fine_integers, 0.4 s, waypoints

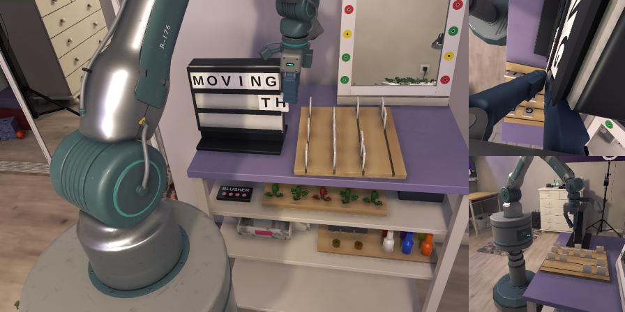R 597 37 151, -3 8 -100, 93 37 1, 3. Camera -179 -437 638, 60 54 -58, 61 -79 -11
59739,3745,15128,-17210,-25474,-803,270

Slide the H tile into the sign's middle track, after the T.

59449,4437,15084,-17206,-25467,-813,0
